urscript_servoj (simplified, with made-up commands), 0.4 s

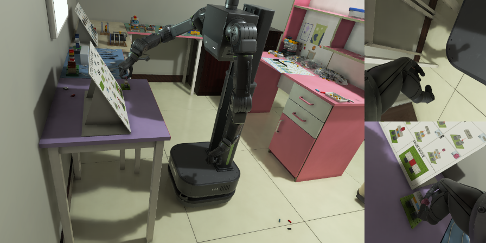R joints 48 42 -67 99 41 -51 28, 547 -116 809, 5 3 -100, 86 51 6, 5, tips 15 26 90, 15 50 91, 6 38 53, -9 35 47, -18 35 43. L joints -4 20 -105 46 -47 -64 120, 67 242 426, 2 42 -91, -97 23 8, 16, tips 14 -20 91, 14 -60 92, 6 -37 62, -8 -34 55, -18 -33 50. Torso joints 704. Base. Camera 674 1213 1361, -31 -80 -51, -95 28 13
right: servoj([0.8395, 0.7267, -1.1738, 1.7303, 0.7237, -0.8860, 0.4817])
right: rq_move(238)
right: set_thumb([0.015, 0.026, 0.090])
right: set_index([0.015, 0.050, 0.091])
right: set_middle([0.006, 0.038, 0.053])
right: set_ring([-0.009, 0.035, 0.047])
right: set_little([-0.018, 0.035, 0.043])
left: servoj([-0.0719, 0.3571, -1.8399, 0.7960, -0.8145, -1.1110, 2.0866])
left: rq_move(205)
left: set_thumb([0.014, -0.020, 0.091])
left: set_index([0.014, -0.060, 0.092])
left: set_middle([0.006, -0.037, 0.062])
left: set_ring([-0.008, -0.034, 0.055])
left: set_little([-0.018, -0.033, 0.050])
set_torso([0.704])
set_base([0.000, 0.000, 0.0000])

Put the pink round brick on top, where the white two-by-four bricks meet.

right: servoj([0.8464, 0.7253, -1.1746, 1.7302, 0.7332, -0.8942, 0.4743])
right: rq_move(222)
right: set_thumb([0.014, 0.022, 0.090])
right: set_index([0.015, 0.054, 0.091])
right: set_little([-0.018, 0.035, 0.042])
left: servoj([-0.0722, 0.3574, -1.8400, 0.7966, -0.8148, -1.1119, 2.0868])
left: rq_move(204)
left: set_thumb([0.014, -0.019, 0.091])
left: set_index([0.014, -0.059, 0.092])
left: set_middle([0.006, -0.036, 0.061])
left: set_ring([-0.008, -0.034, 0.056])
set_base([0.000, 0.000, -0.0001])
